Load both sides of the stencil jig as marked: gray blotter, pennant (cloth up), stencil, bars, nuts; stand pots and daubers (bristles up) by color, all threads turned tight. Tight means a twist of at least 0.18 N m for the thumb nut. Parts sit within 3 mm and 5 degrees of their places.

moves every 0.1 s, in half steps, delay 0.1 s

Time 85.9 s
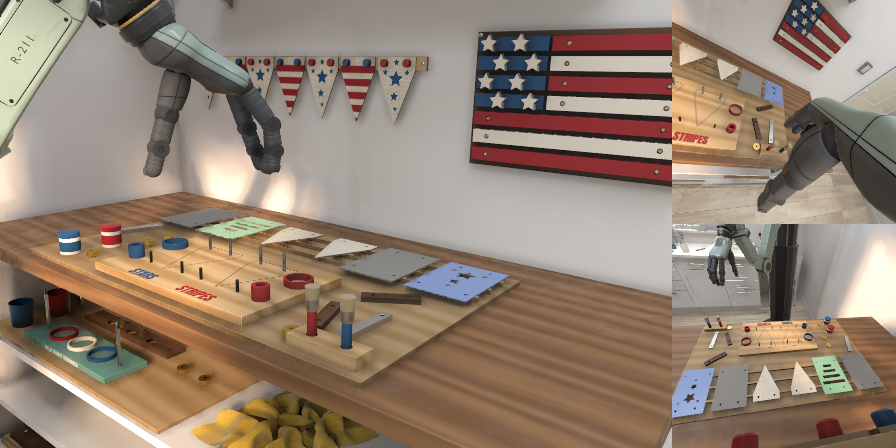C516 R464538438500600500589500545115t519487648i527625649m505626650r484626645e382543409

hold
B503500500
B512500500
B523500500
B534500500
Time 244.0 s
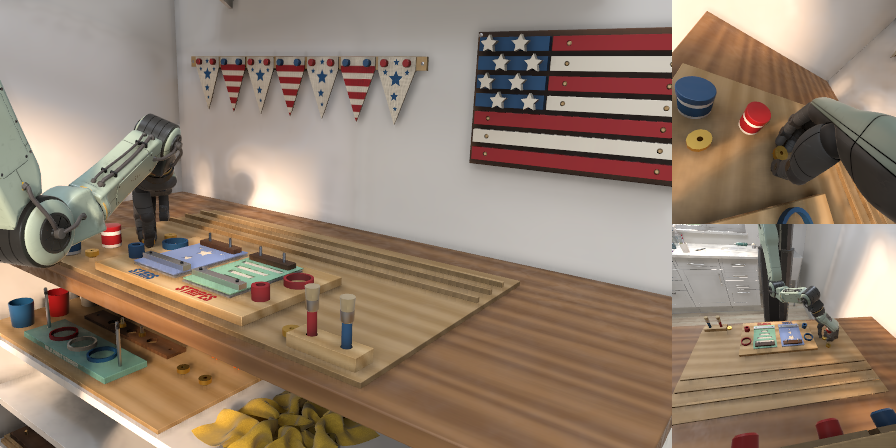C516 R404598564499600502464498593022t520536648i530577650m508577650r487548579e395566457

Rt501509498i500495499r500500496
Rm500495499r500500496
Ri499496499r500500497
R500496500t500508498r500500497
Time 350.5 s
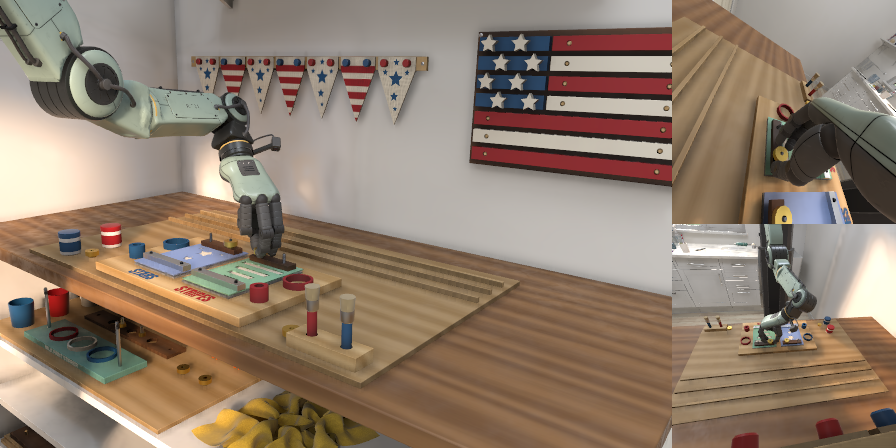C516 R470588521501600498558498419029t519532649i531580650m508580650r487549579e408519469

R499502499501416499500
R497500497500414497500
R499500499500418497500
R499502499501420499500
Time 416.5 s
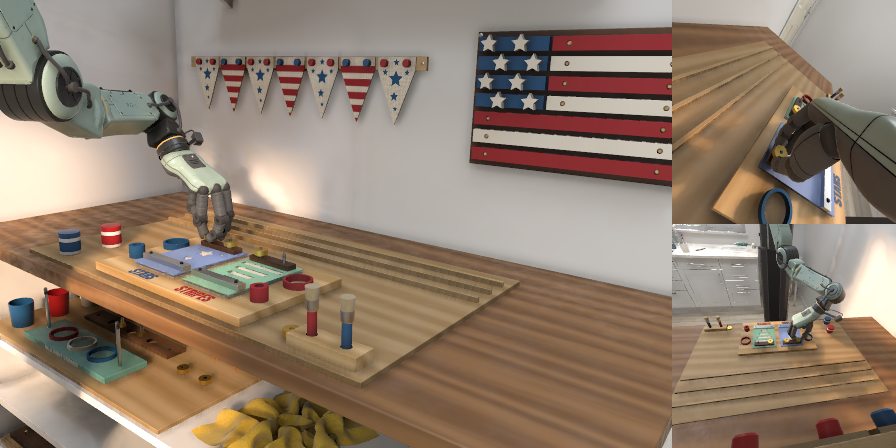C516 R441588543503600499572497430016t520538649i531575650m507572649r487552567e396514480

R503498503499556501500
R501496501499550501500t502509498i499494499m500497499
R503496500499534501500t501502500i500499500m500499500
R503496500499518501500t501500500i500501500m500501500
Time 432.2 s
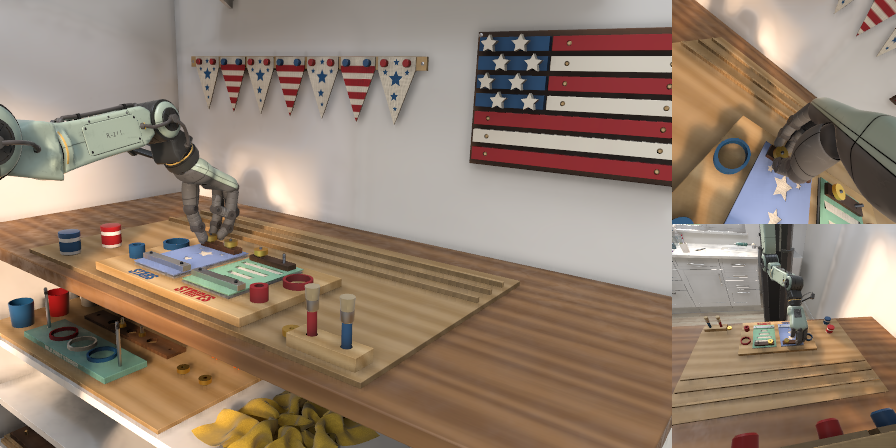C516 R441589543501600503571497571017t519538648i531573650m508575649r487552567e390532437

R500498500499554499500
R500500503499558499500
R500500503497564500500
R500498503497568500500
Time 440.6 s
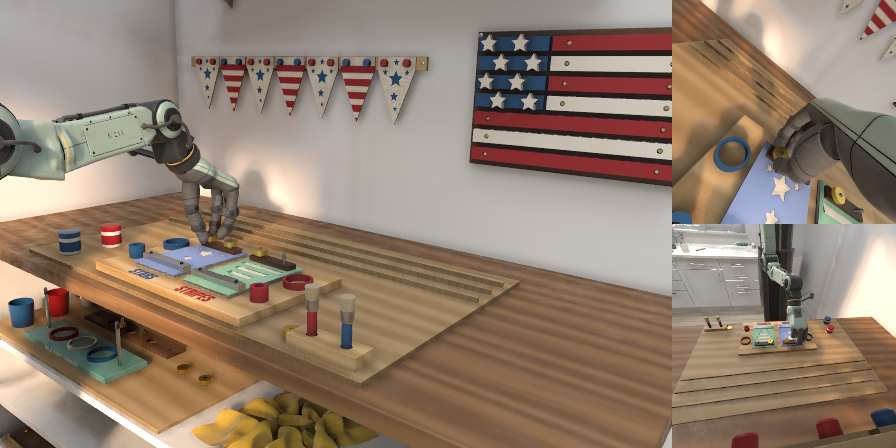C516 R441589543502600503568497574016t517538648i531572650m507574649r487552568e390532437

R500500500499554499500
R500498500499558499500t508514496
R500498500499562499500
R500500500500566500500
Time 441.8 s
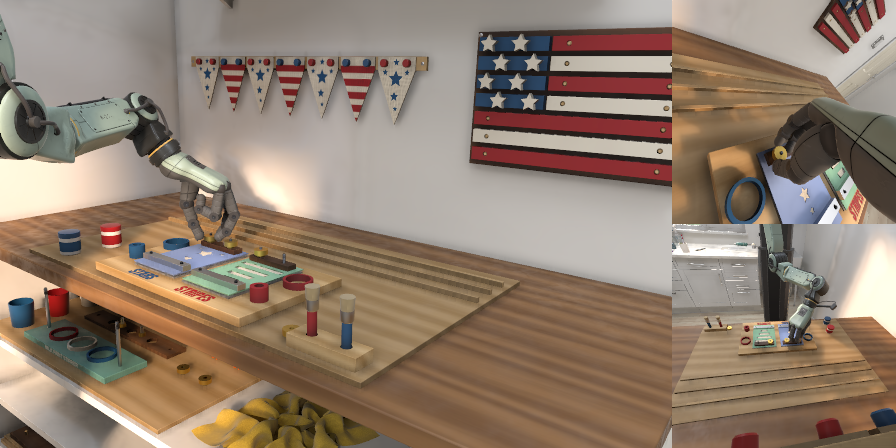C516 R441588543504600500600496501021t517535649i532575650m508576650r487552568e391528455

Rt502496500i499506500m500504500r500499506
Rt502500500i500501500m500499500r500499506
R500500500500480500500t501499500i500501500m501501500r500499506
R500502500500450500500r500498505
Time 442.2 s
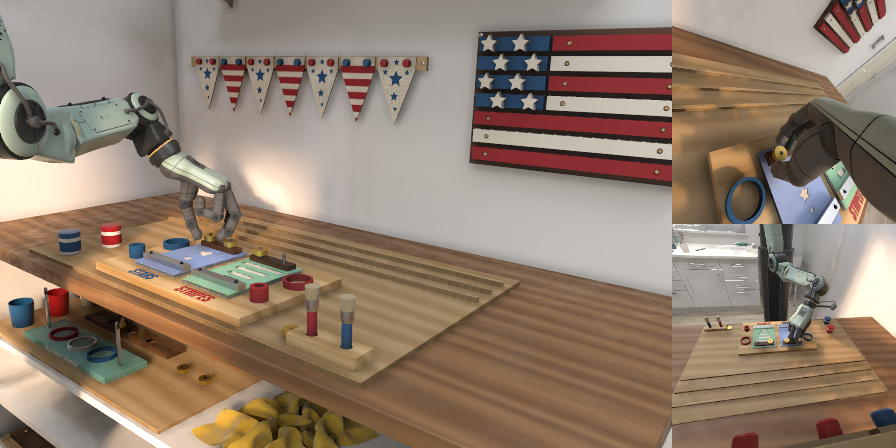C516 R441588543503600500600497503028t519532649i531580650m508579650r487550574e391528453

R501500496501434501500r500499504
R501498496501434501500
R501498499501438501500
R500500500501448499500t500503500i500497500m500498500r500500501
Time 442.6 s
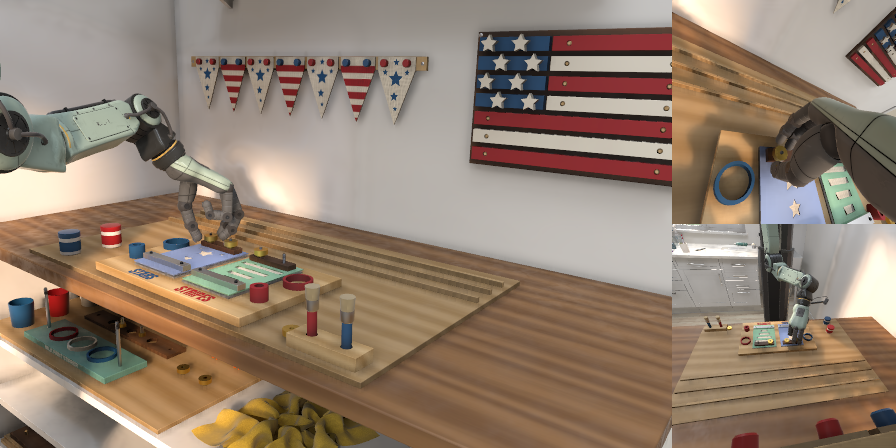C516 R441589543502600501588498548031t519531649i531581650m509581650r487549579e390531441

R501504501501470499500t500505500i500495500m500495500
R500506500i500495500
Rt500504500i500495500m500495500
Rt500499500i500495500m500495500
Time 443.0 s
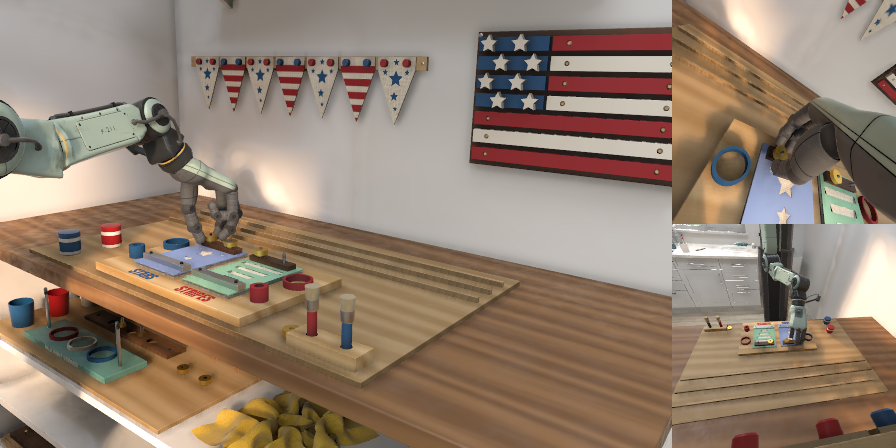C516 R442589543502600502577497563022t519535649i531576650m508577650r487549580e390532439

Ri500494500m499500500
Rt501508498i499497499m499497499r500500499
Rt502519495i498492497m499492497r500500497
R499500499500506500500t503526492i498489495m500488495r500500496
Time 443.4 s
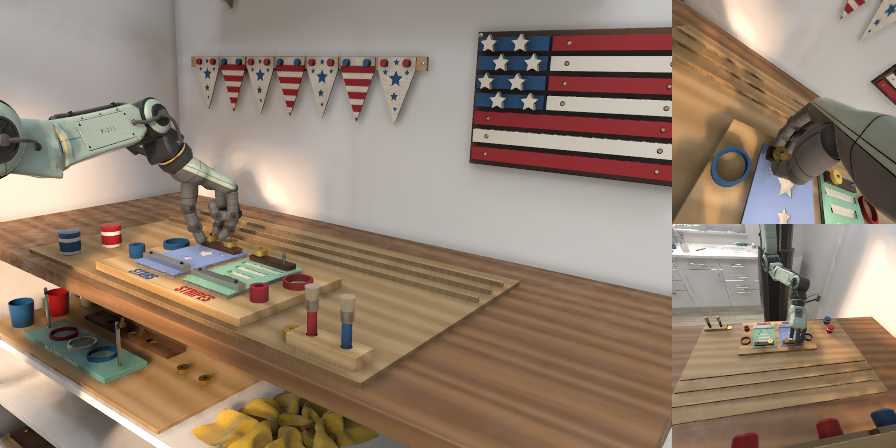C516 R442589543502600502577497563019t519536648i531573650m508575650r487549579e390532439

R500500500500522500500t502518495i498491497m500491496r500500496
R500500500500538500500t502520493i498490496m500489495r500500497
R500500500500546500500t503522492i498490496m499487494r500500497
R500500497499550501500t505525491i498489496m498484493r500500497
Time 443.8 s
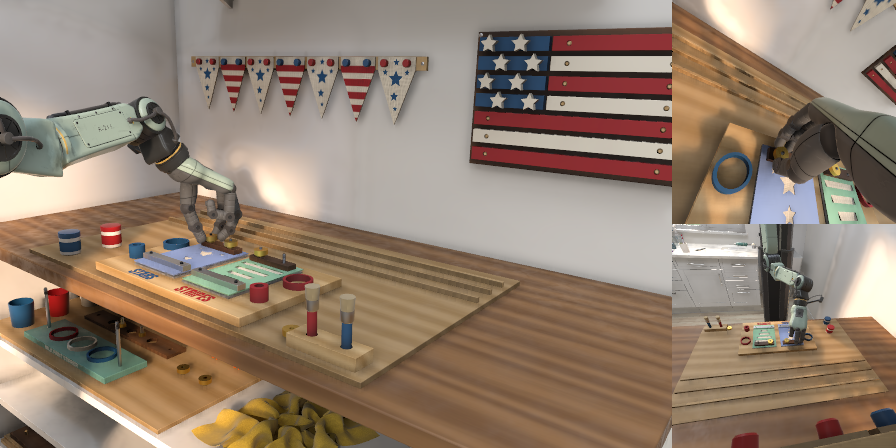C516 R441589544503600502588496547018t516538648i531572649m509578650r487549574e390531443

R501500496499554501500r500501497
R503502494499556501500t509525492i499492497m497480492r500501497
R501502496499558501500t511524492m498484493r500501497
R501500496499552501500
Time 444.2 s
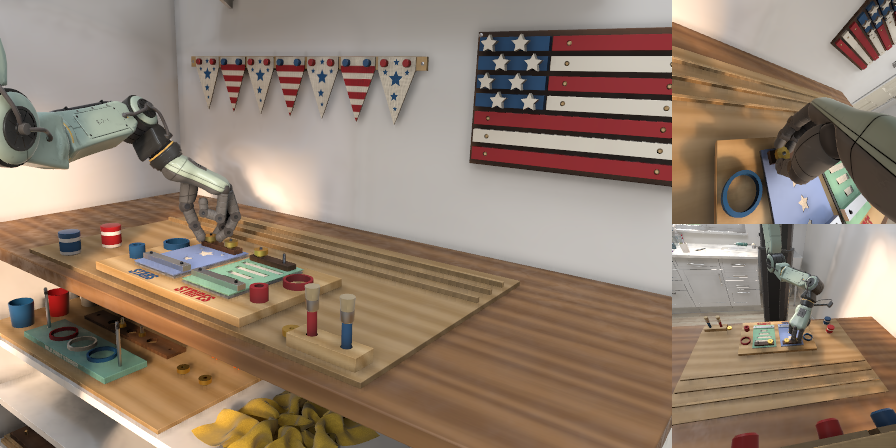C516 R441589544504600501599496509014t513539647i531569649m507575650r487550570e391528454

R501500496499530501500t513524492r500501498
hold
R501500493499504501500
hold
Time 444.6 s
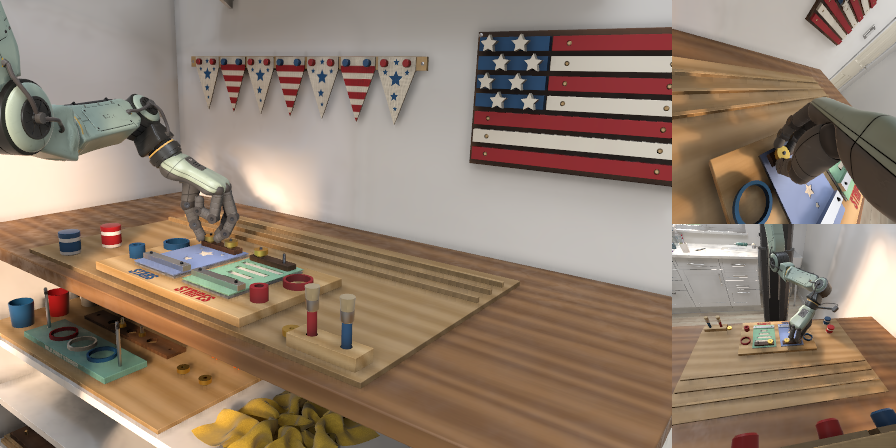C516 R441589544503600501600497491014t513540647i532570648m507575649r487551568e391527458

Rt514524491i497492497r500501500
Rt509516495i498495498m500490496
Rt502504499i500499499m500498499r500499500
R503498494t500499500i500501500m500501500r500499500
hold
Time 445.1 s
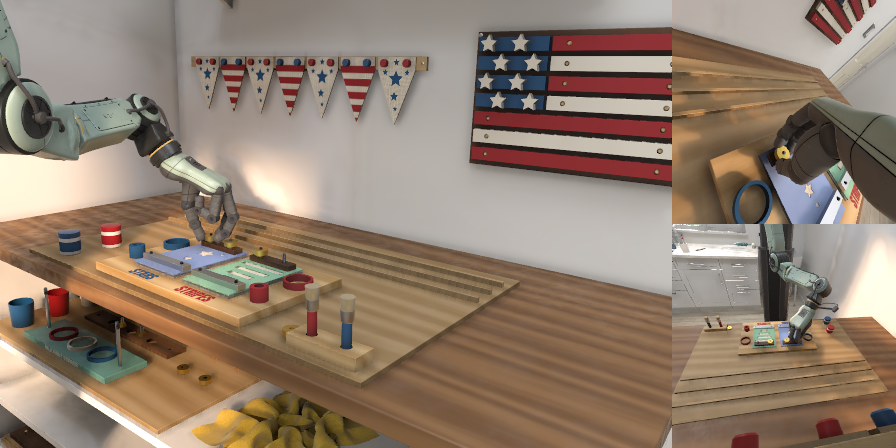C516 R441589544503600500600497491016t513538647i532570648m507577650r487551568e391527458

Rt501499500i500501500
Ri500501500m500501500
Rt501497500i500504500m500504500
R500500497t503494501i500508501m500505500r500499504
Rt505494501i499509501m501503500r500499506
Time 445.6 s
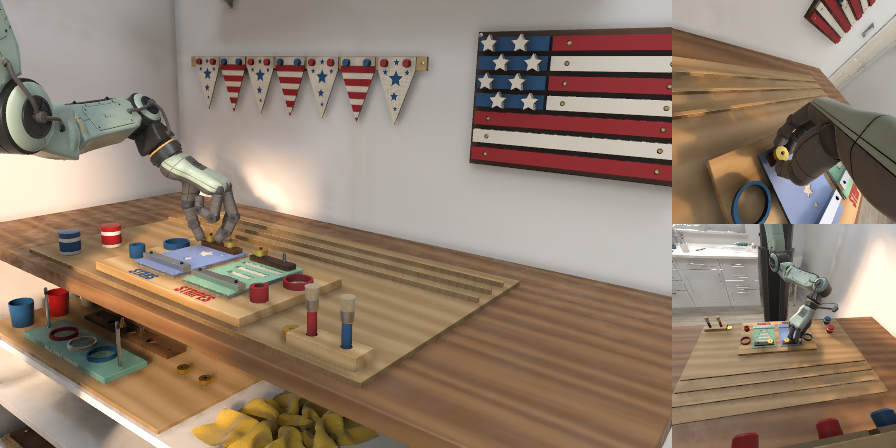C516 R442589543503600500599497490023t514535647i533575649m507579650r487551568e391527458

R500498500500490500500t504497501i498506501r500499507
R500496497499464501500t503499500i498502500r500499507
R501496496499440501500r500499505
R501498496500430500500t501500500i500499500r500499503
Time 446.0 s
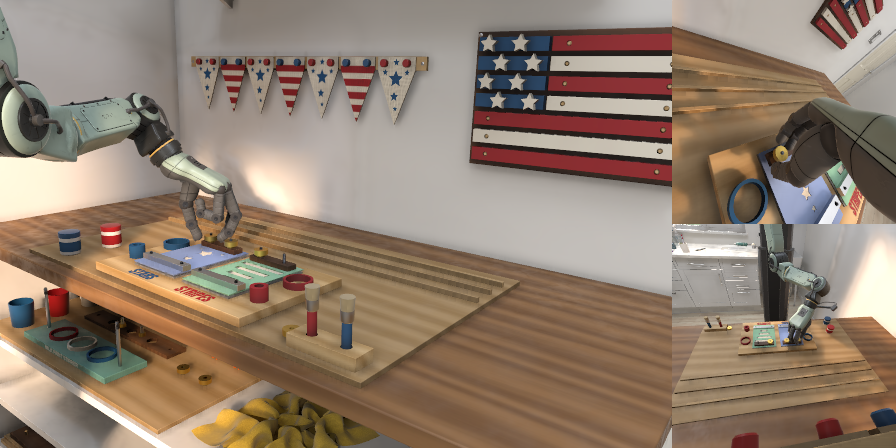C516 R442589543502600499600498508031t519531648i531582650m508581650r487549577e391529451

R500498497503430500500r500500502
R499500499503434500500
R500500500503444500500t500501500i500499500m500498500
R501502501501468499500t500504500i500496500m500495500
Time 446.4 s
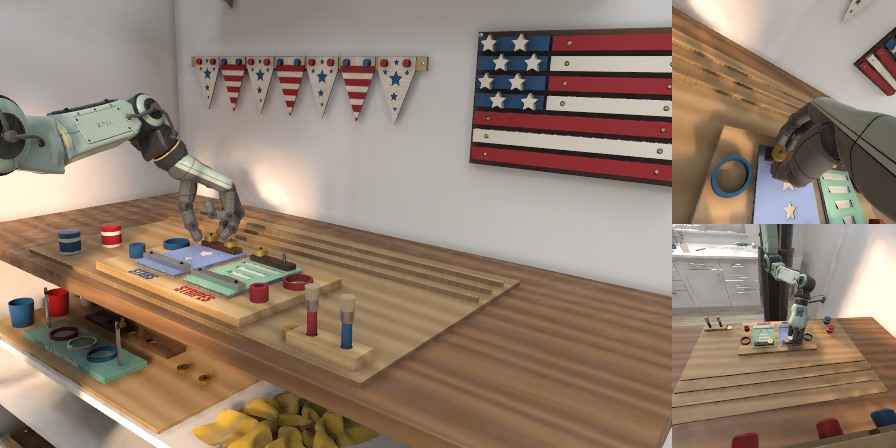C516 R442588543502600501583498556031t519531648i531581650m508581650r487548580e390532439

R500504500500490500500i500496500
Rt500504500i500495500m500495500
R500502500t500504500i500495500m500495500
Ri500501500m501500500
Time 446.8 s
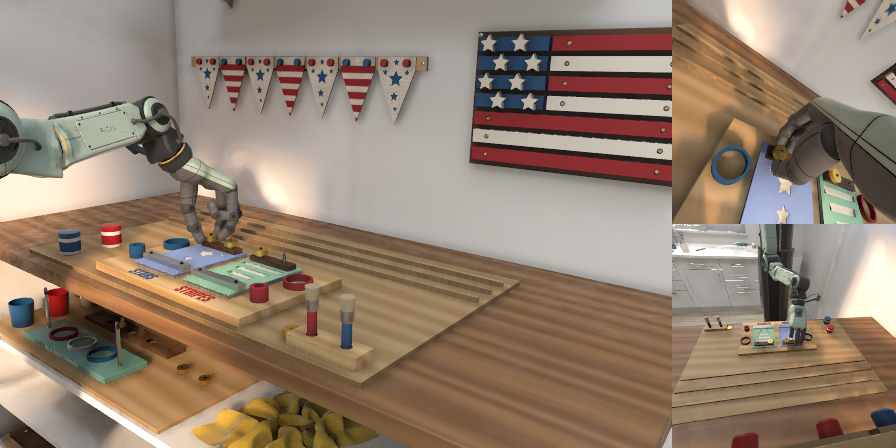C516 R442589543502600501578497563022t519535648i531577650m508576650r487549580e390532439

Rt500499500i500499500m500499500
Rt501510497i499494498m500494497r500500498
R500500500500504500500t502520494i498488497m499489496r500500496
R500500500500520500500t503526491i498485495m499486494
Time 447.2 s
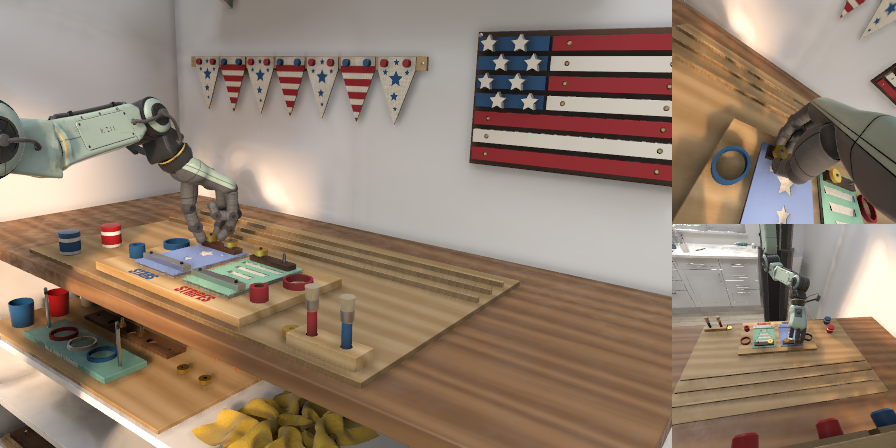C516 R442589543502600501578497562018t519538648i531575650m508574649r487549578e390532439

R499500501500538500500r500500496
R500500500500546500500r500500497
R500498500500550500500t506525491r500500497
R500498500500552500500t507525491i497488496r500501497
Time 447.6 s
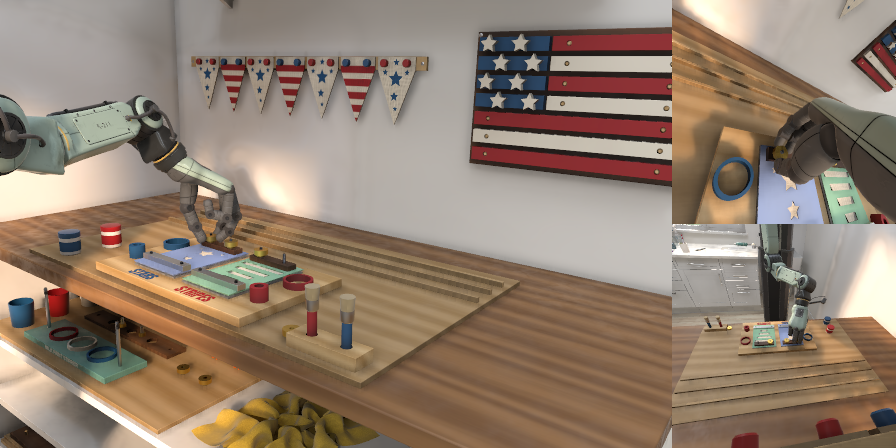C516 R441589543502600501594497534015t515539647i532573649m508573649r487549573e390531445

R500500500499554499500
R500498500497556500500t510524491r500501497
R501498499499552501500
R501498496500532500500t511524492m499485494r500501497
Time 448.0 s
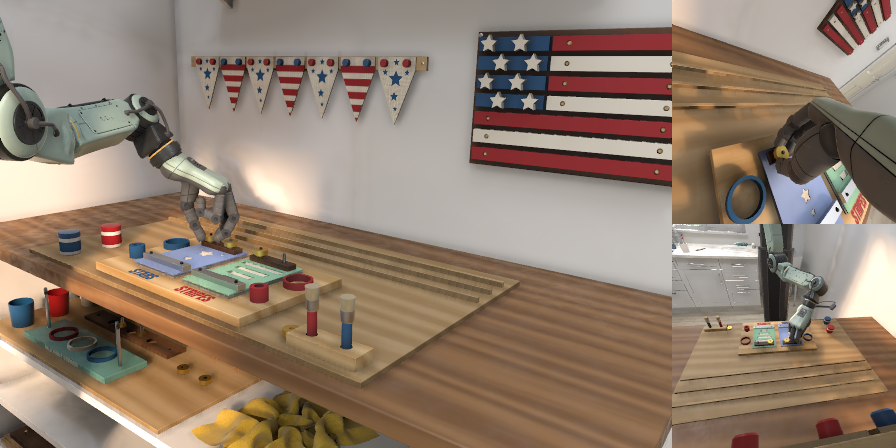C516 R441589544503600500600497495014t514540647i532571649m508575650r487550570e391527457

hold
Rt513524492r499501498
hold
Rt510517495i498493498m500489496r500501500
Rt503505499i499498499m500497499r501500501
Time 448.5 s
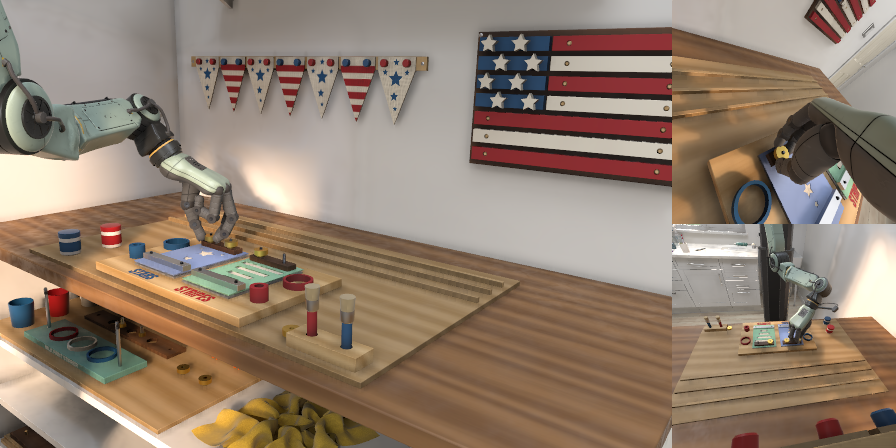C516 R441589544503600500599497490015t514539647i532572649m507575650r486551568e391527458

Rt499500500i500501500m500501500
R501498496t500499500
Ri500501500m500501500
Rt501500500
Rt500498500i499502500m500503500
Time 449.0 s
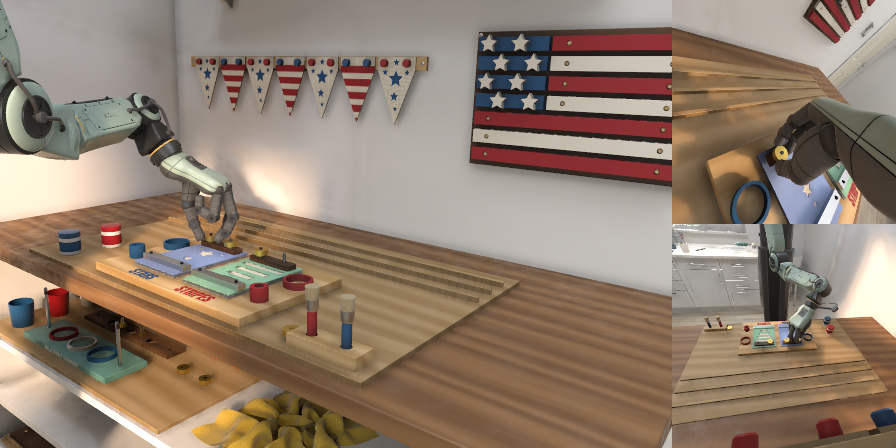C516 R442589543503600500599497490019t513537648i533575650m507576650r487551568e391527458

Rt502493500i499507500m500506500r500498504
Rt505492501i499509500r500498507
Rt505495501i499506500r500498508
Ri499502500r500499506
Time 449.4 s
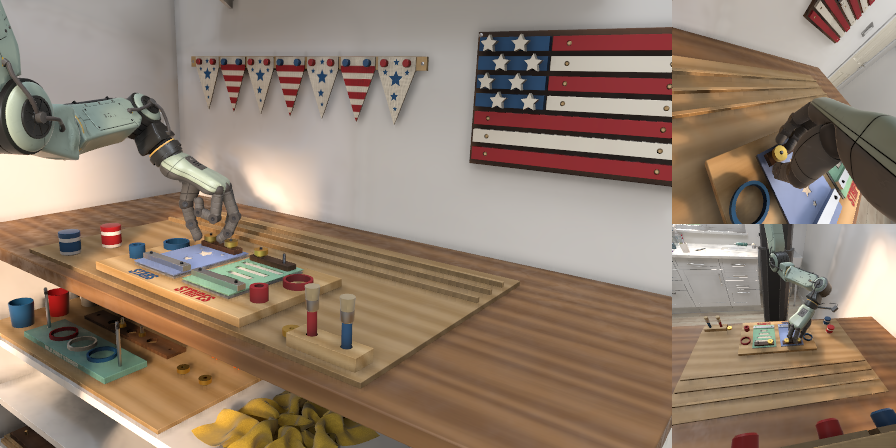C516 R442589543503600500599497490034t518530648i531583650m507582650r487549575e391527458

R501488496t501498500i500501500m501503499r500500504
R505462489500496500500t501495500i500505500m501506499
R518452470499490499500t501492500i500508500m500509500r500500502
R534470439499480499500t501490500i500510500m500510500
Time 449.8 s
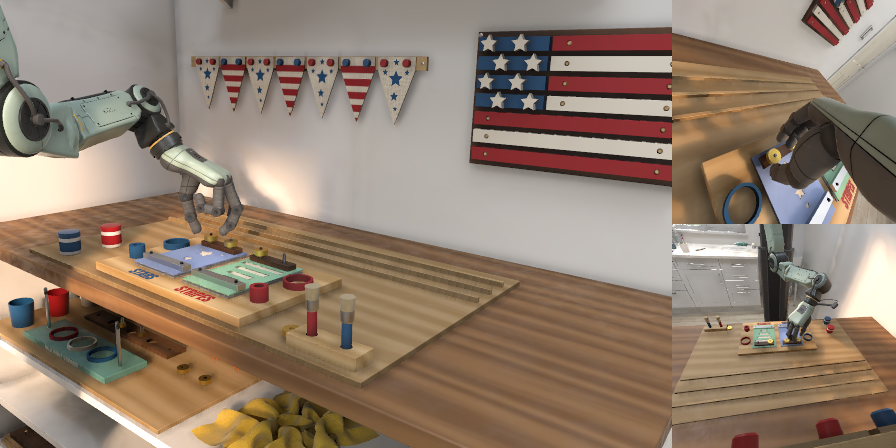C516 R443582540503600500600497493044t519525649i531588650m508588650r487549579e391528454

R547490417500472497500t500489500i500510500m500510500
R551498410500472497500t500489500i500511500m500510500
R551500410500472497500t500489500i500511500m500511500
R549502411500472497500t500489500i500510500m500510500
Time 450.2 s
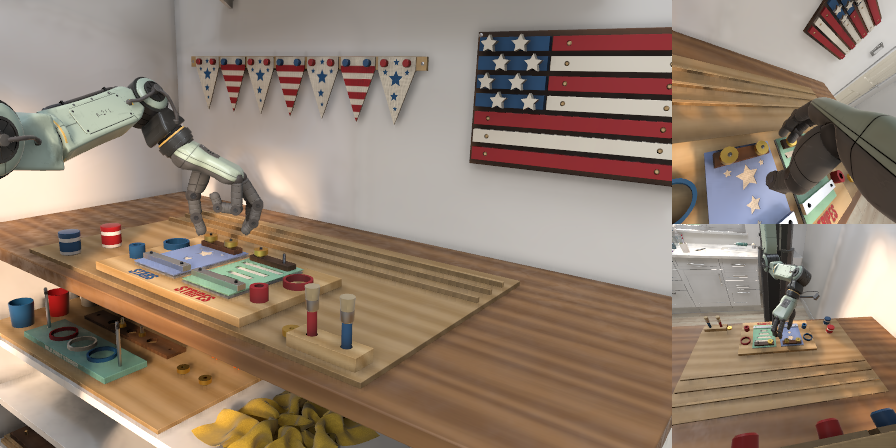C516 R454581521505600500599495515072t519511649i531602650m508602650r487548580e389533434

R549502414501472496500t500493500
R548500416501472496500
R547500417501474496500
R545500421501476496500
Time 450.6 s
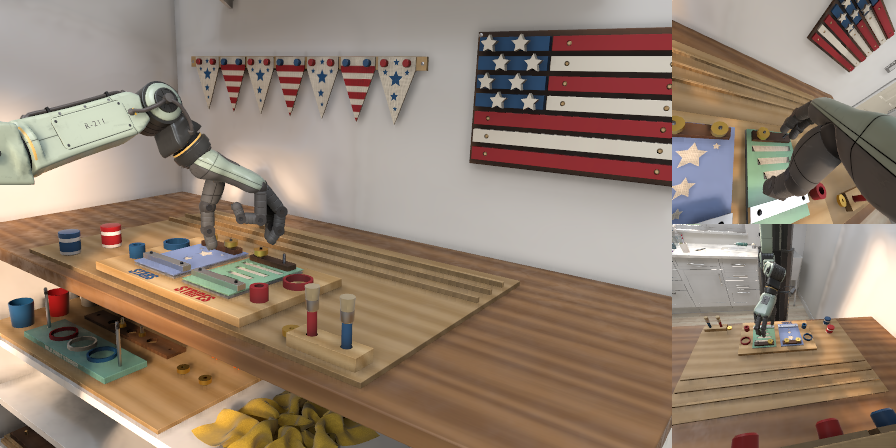C516 R465581503506600503593493535085t519504649i531608650m508608650r487548580e382533419

R541500426501476496500
R541500429501476496500
R540500430500476497500
R540500430500478497500
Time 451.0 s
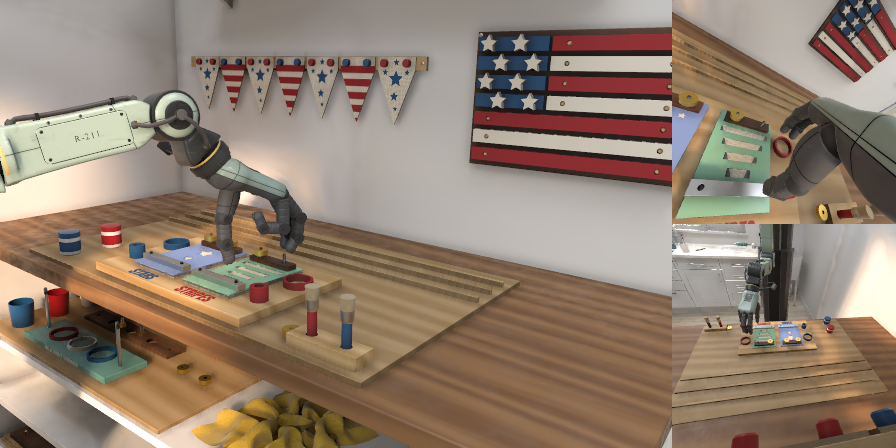C516 R475581487507600505585491552085t519504649i531608650m508608650r487548580e376533417

R540502430500478497500
R541502429500478497500
R543500427500476497500
R544500426500474497500
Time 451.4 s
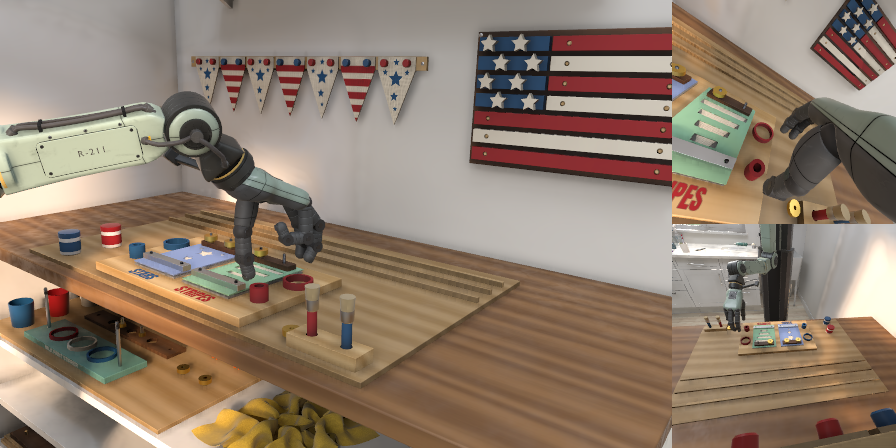C516 R484581471508599508575489566085t519504649i531608650m508608650r487548580e377533421

R544510428500476497500
R543528430501478499500
R529544450500484500500
R514554477499492499500
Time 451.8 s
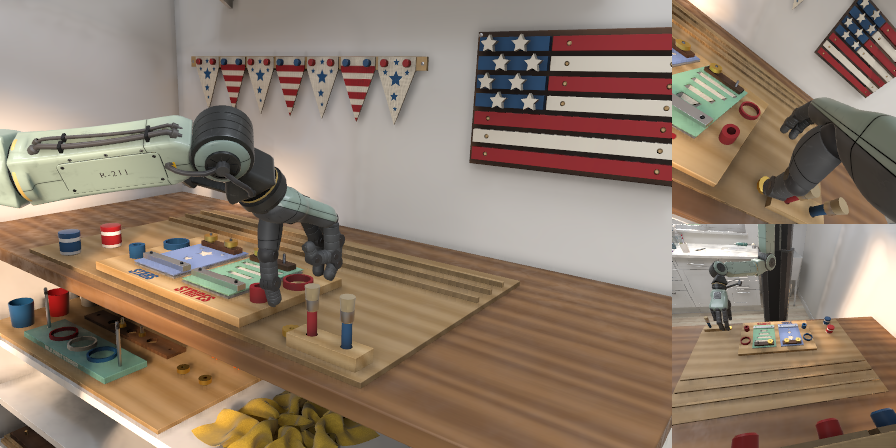C516 R493586457508599511563487577085t519504649i531608650m508608650r487548580e387533422

R501544496
R497520500
hold
hold
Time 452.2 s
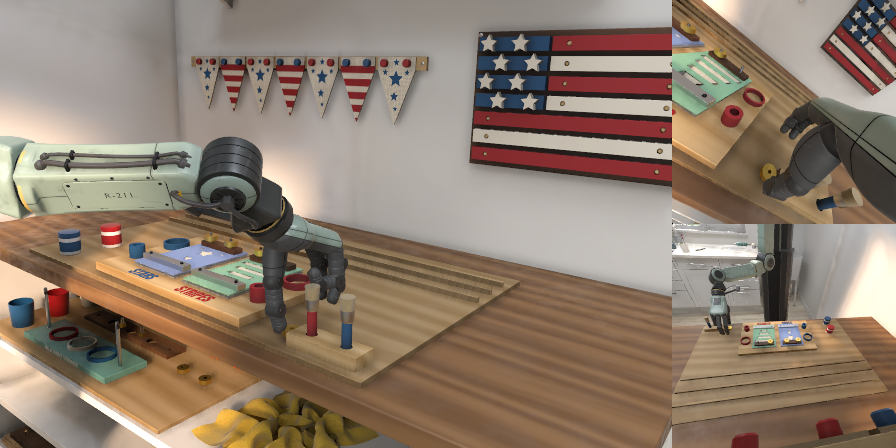C516 R493592457508599510562487578085t519504649i531608650m508608650r487548580e387533422

R501502501
R500512503
R500522503
R502522507
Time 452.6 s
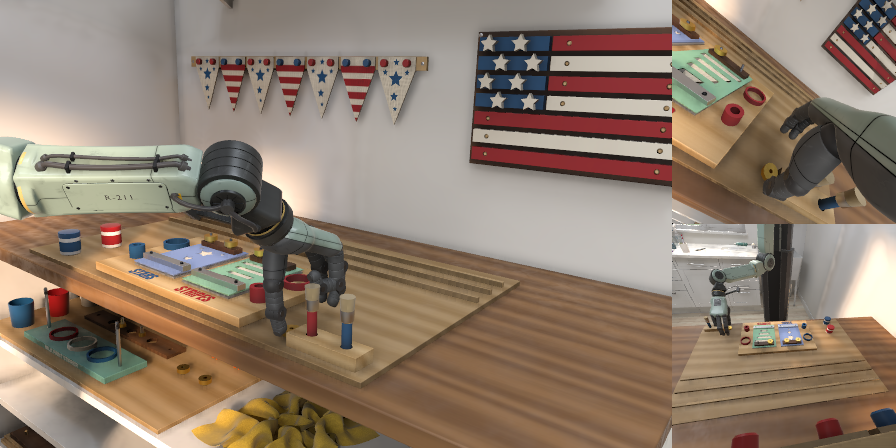C516 R493595457508599510562487577085t519504649i531608650m508608650r487548580e388533422

R506516511500502500500
R513508515
R514504517
R509498511
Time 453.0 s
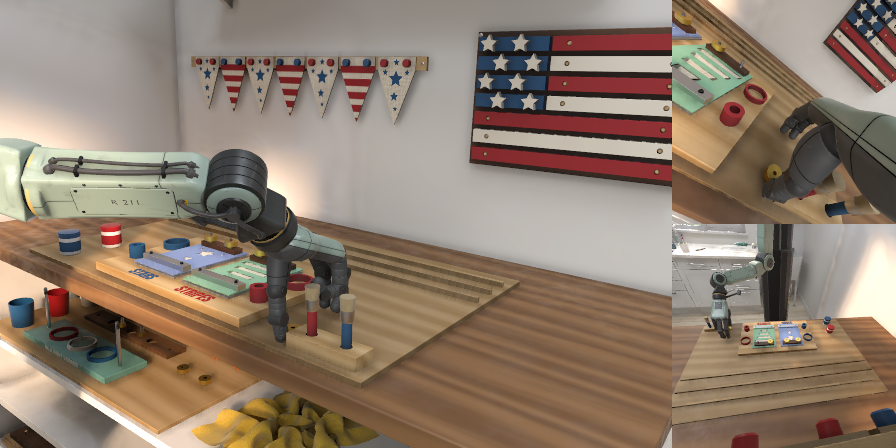C516 R495596460508599509563488577088t519501648i531608650m508608650r487548580e390533423

R500494500t501504501
hold
R497496497t500501500
hold
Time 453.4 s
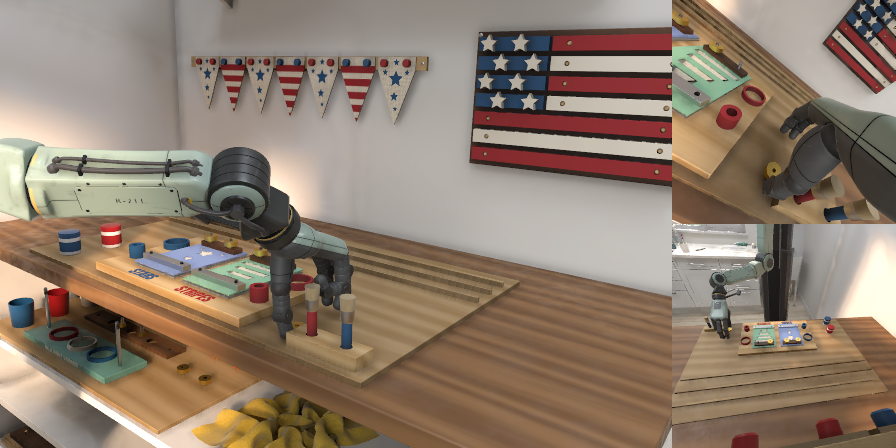C516 R495596460508599510563487577084t520505649i531608650m508608650r487548580e390533423

Rt500499500
hold
R500490500e503490500
R500474500e503474500
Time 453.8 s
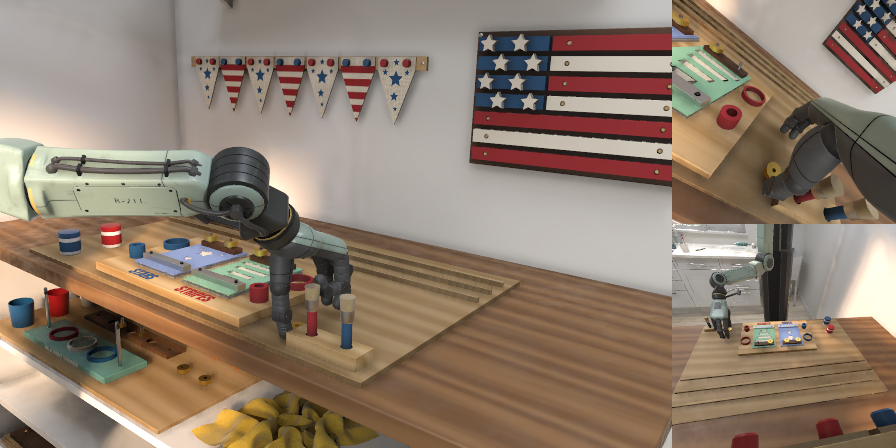C516 R495595460508599510563487577085t520504649i531608650m508608650r487548580e390532423

R500464500e503462500
R499466501e500464500
R499478501e500476500
hold
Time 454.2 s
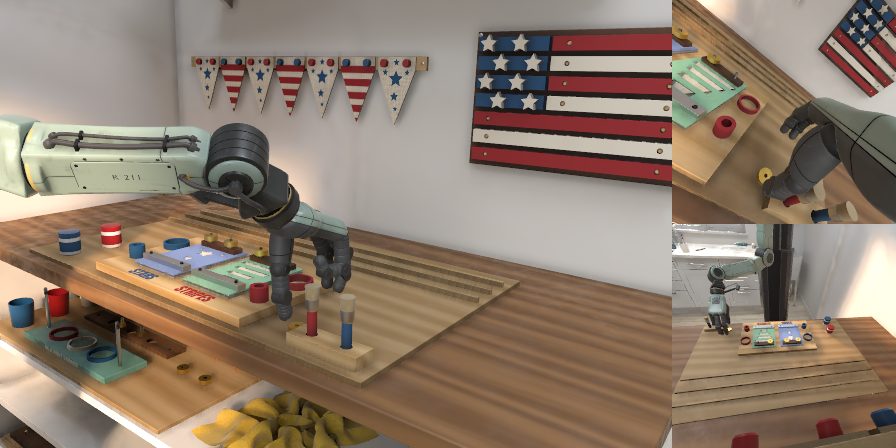C516 R495588460508599510563487577085t520504649i531608650m508608650r487548580e390525423

hold
hold
hold
R500498506500480500500i500498500m500498500
R500496511499460501500t500503500i500495500m500495500
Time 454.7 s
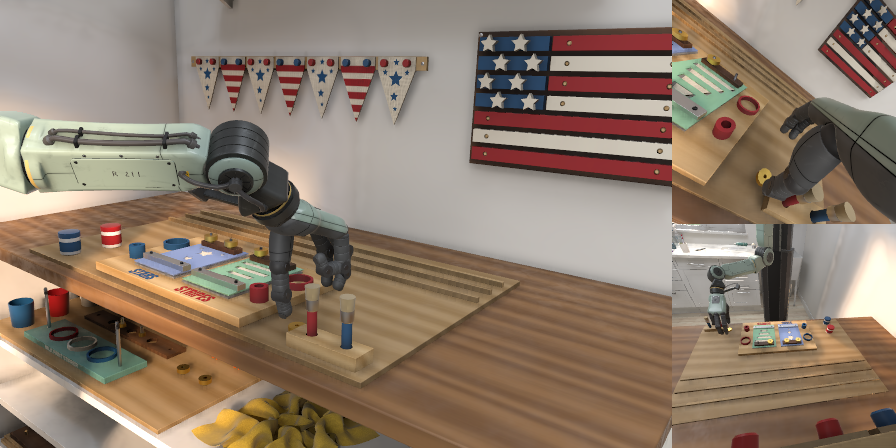C516 R495588460508599510561487578085t520504649i531608650m508608650r487548580e391525423

R502496516497448503500t500507500i500491500m500492500
R500496517497442503500t500510500i500490500m500490500
R499496518499438501500t500510500i500489500m500490500
R498494520499438501500t500510500i500490500m500489500
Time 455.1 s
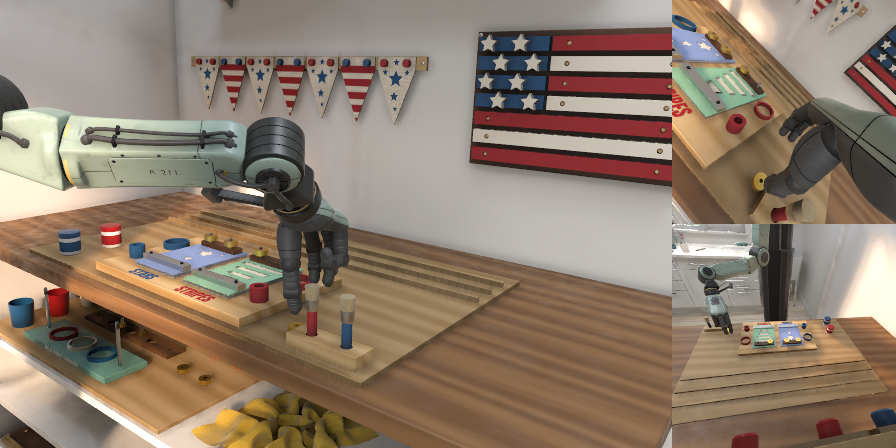C516 R494587464503599510525489596067t520512649i531597650m508598650r487548580e407523423

R498494520499440501500t500509500i500490500m500489500
R499494518497438500500t500509500i500495500m500490500
R499496516496438501500t500510500i500495500m500496500
R499498510496438501500t500501500i500498500
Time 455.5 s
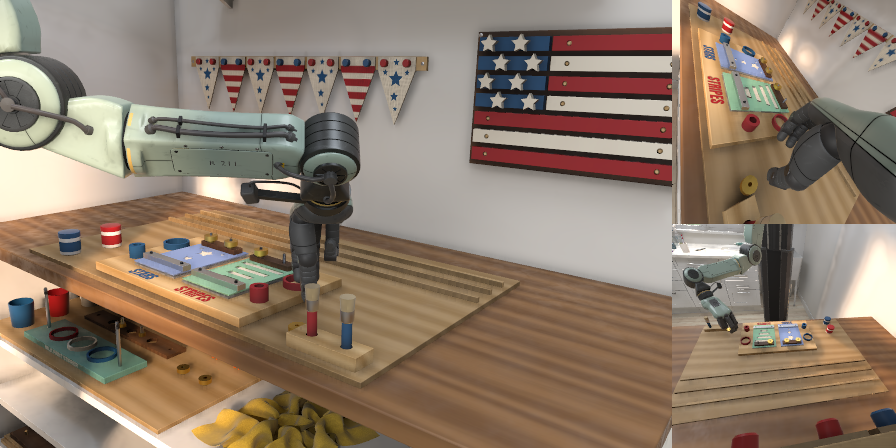C516 R494586468499600509479491597043t520523649i531587650m508584650r487548580e423518426

R497504497497438500500t500509498i499493499m500494499r500500498
R495508485497440500500t499502499i500498500m500498500r499500500
R494510475497440500500t500505499i500498500m500498500
R495510470499440499500t501512497i500495499m500495498r500500498
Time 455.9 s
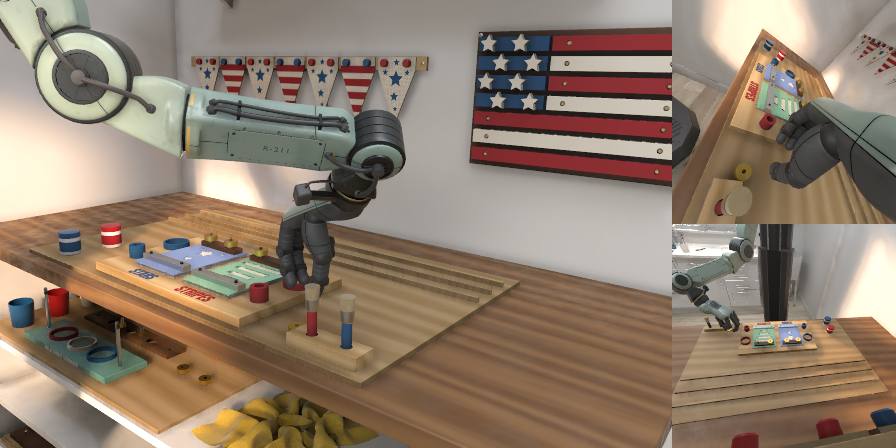C516 R493588466496600505437493578033t520530648i531582650m508581649r486548579e438510430

R497510472499440499500t500498500i500501500m500501500r501500500
R495512473497440497500t499496502m500503501r500500501
R494512472497440497500i500503501
R494512472497440497500t500498501
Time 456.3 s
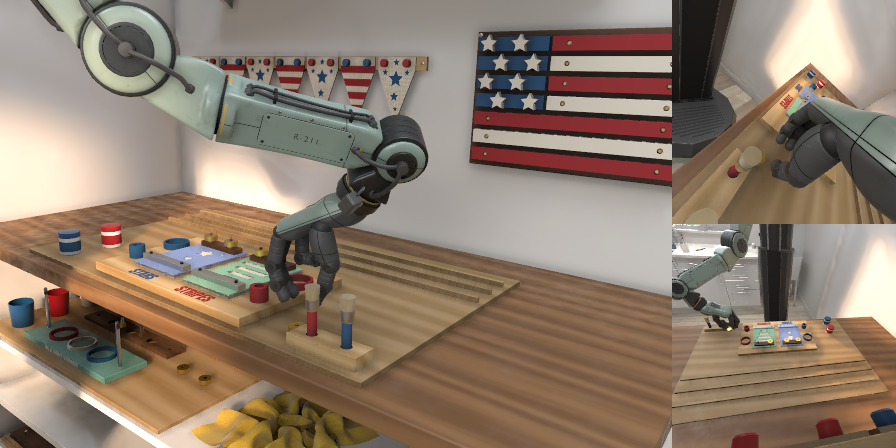C516 R492590460496600503409495542033t519530649i531582650m508582650r487548579e446504435

R497510475497448497500
R497508480497460497500
R498504490497478500500
hold
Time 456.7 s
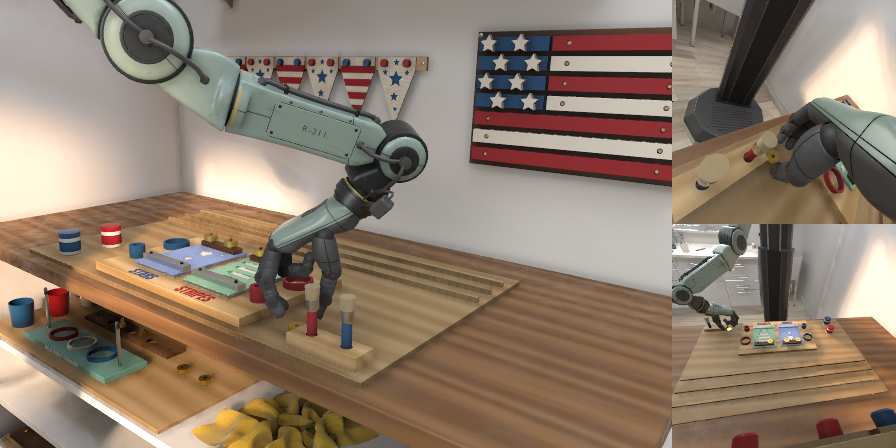C516 R491592455497600501400497508034t519529649i531582650m508583650r486548580e448502438

R500500500499500499500
hold
hold
R500510500
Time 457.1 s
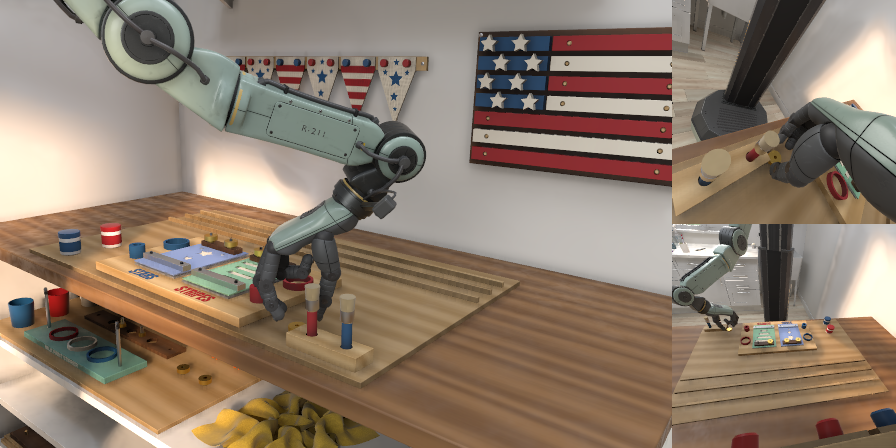C516 R491592455497600500400497507034t519529649i531582650m508583650r486548580e447502438

R500520500
R503522500
R503518500t500503500i500498500m500498500
R500512500t500506500i500495500m500495500
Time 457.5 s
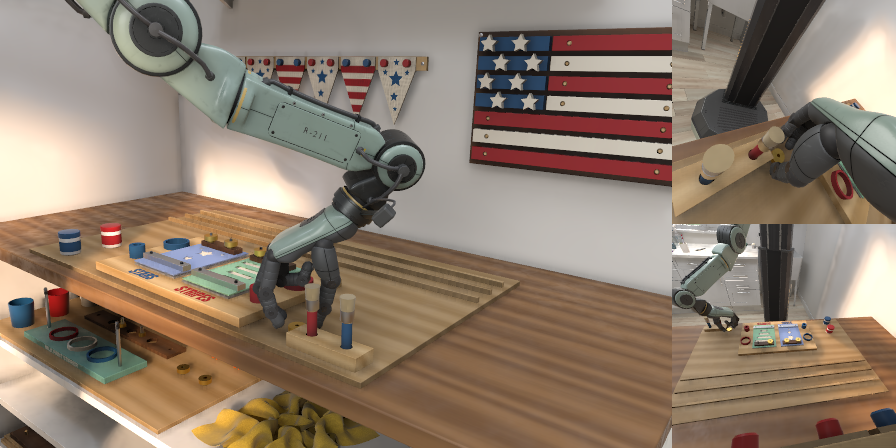C516 R491596455497600500400497507034t519529649i531582650m508583650r486548580e452498439

R499506499i500495500m500495500
Rt500503499i500499499m500499499
R500500500t500507498i500497499m500497499r500500498
Rt500501500i500499500m500499500r501500500
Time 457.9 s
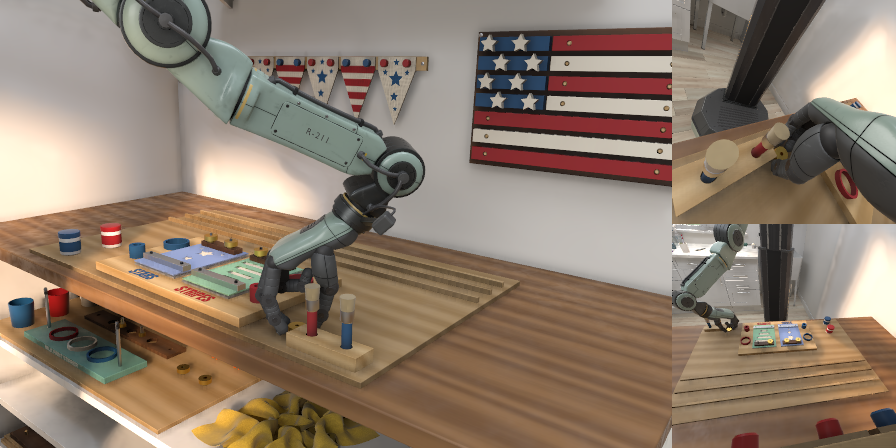C516 R491597454497600500400497507024t520535648i531578649m508578649r486548580e452497439

Rt500503500i500498500m500498500r500500499
Rt501506499i500497500m500496499r500500496
Rt501507498r500500496
R500496500t500507498i499496499m500496499r500500496
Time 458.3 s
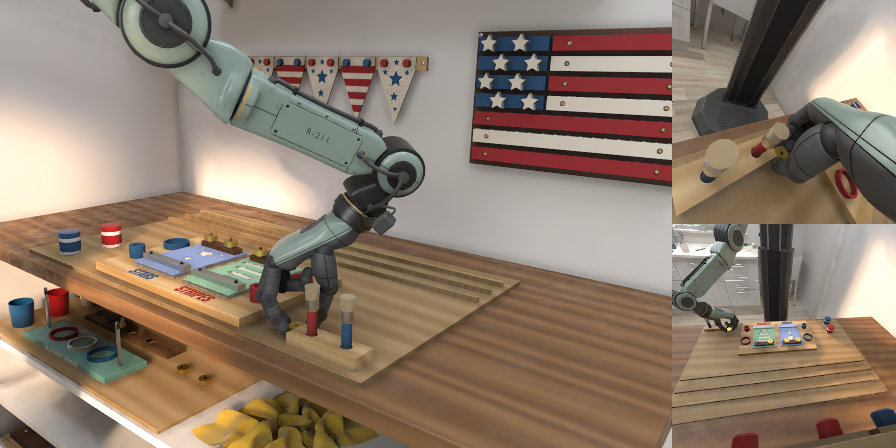C516 R491597455497600500400497507019t520538648i531576650m508576649r486548576e452497439

R500492500t500507498i499496499m500496499r500500497
R500486500r500500497
R500480500t500504499i500497499r500501497
R500476500r500501497
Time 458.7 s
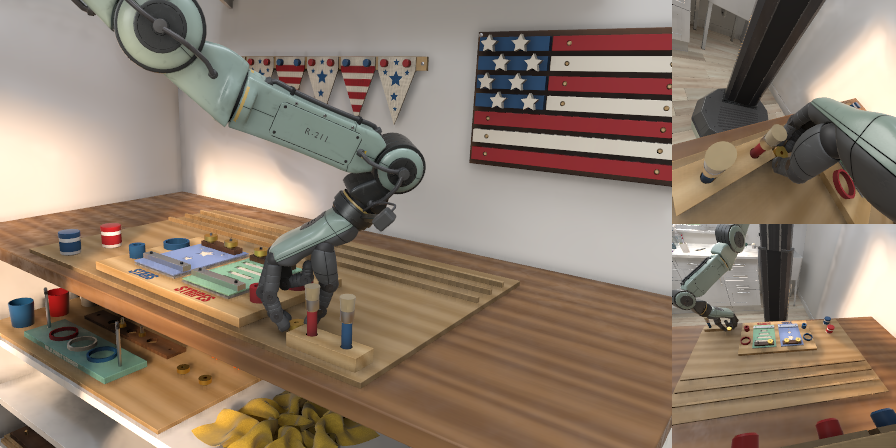C516 R491595455497600500400497507018t520539648i531575650m508576650r487549572e449500439

R497482500m500497499r500501497
R500492500t500506499r500501498
R500498500t500507499m500497499r500501498
Rt500508498m500496499r500502499
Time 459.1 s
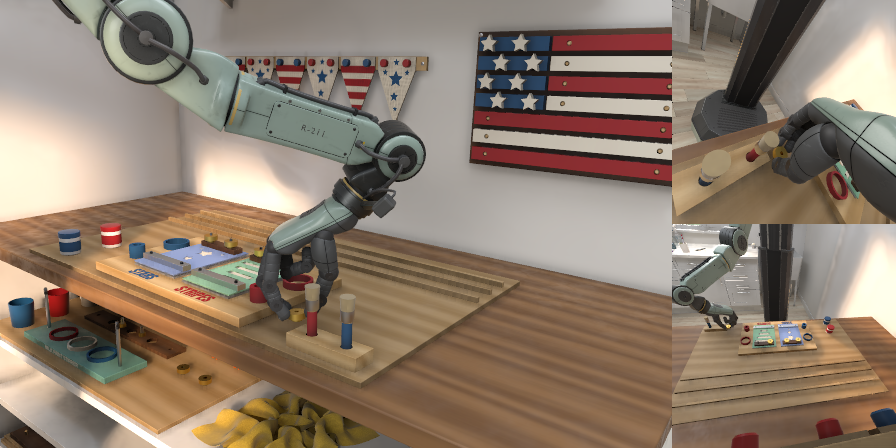C516 R491592455497600500400497507018t520538648i531575649m508576650r487550569e447502438

Ri499497499r500501499
R499492510500502500500t501509497i499496499m500494498
R496476527500506500500
R491470552500512500500
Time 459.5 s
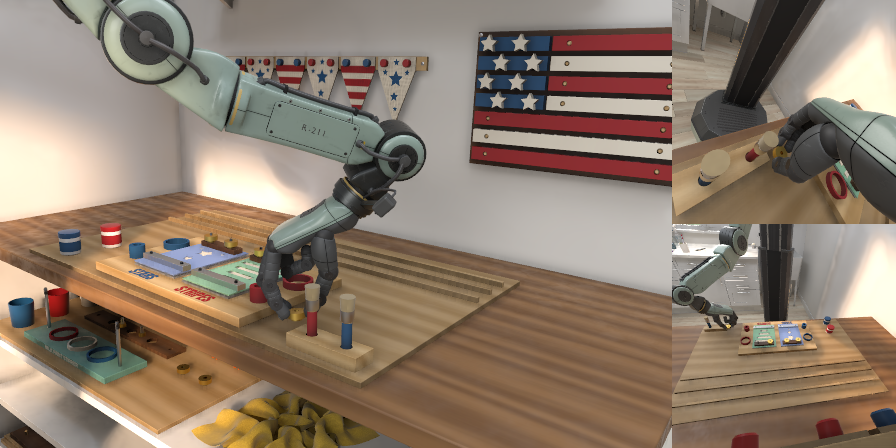C516 R491591456497600500400497508018t520539648i531575649m508576650r487551568e446503439

R487478579501518501500
R485486596501520501500
R483488601503522500500
R485488602503522500500
